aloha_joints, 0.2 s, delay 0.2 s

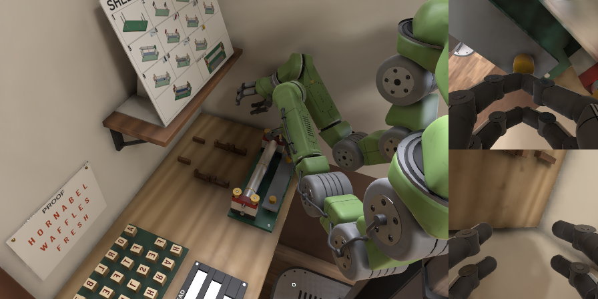R joints 33 -23 52 97 164 110 101, 509 -377 984, 64 -2 -77, 73 30 61, 53, tips 19 -35 146, 18 34 147, -18 35 146, -18 -35 147. L joints -58 12 49 48 145 135 -39, 293 -271 919, -20 -16 -97, 62 -78 0, 0, tips 18 3 145, 18 -6 145, -18 -5 145, -18 4 145. Torso joints 727. Base. Camera 253 525 1678, 25 -66 -71, -93 -37 2
[-1.020, 0.209, 0.851, 0.842, 2.531, 2.358, -0.679, 0.00, 0.018, 0.003, 0.145, 0.018, -0.006, 0.145, -0.018, -0.005, 0.145, -0.018, 0.004, 0.145, 0.577, -0.394, 0.901, 1.694, 2.862, 1.919, 1.754, 0.42, 0.019, -0.035, 0.146, 0.018, 0.034, 0.147, -0.018, 0.035, 0.146, -0.018, -0.035, 0.147, 0.727, 0.000, 0.000, 0.000]

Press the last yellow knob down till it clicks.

[-1.019, 0.214, 0.851, 0.838, 2.531, 2.363, -0.682, 0.00, 0.018, -0.031, 0.118, 0.018, 0.042, 0.102, -0.018, 0.041, 0.103, -0.018, -0.042, 0.102, 0.577, -0.394, 0.900, 1.694, 2.862, 1.917, 1.754, 0.43, 0.019, -0.034, 0.146, 0.018, 0.035, 0.147, -0.018, 0.034, 0.146, -0.018, -0.035, 0.147, 0.727, 0.000, 0.000, 0.000]
